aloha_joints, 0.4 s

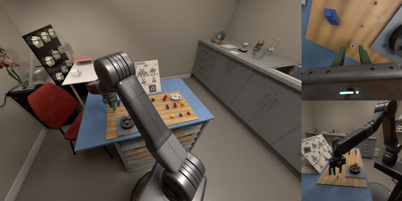R joints -79 54 64 0 62 90, 238 591 67, 0 0 -100, -18 -98 0, 35. Torso joints 469. Base. Head 31 43. Camera -99 47 675, 62 38 -68, 52 -85 0
[-1.384, 0.936, 1.123, -0.004, 1.080, 1.563, 0.32, 0.469, 0.000, 0.000, 0.000, 0.549, 0.749]

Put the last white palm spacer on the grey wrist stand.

[-1.385, 0.972, 1.145, -0.004, 1.021, 1.387, 0.32, 0.469, 0.000, 0.000, 0.000, 0.548, 0.749]
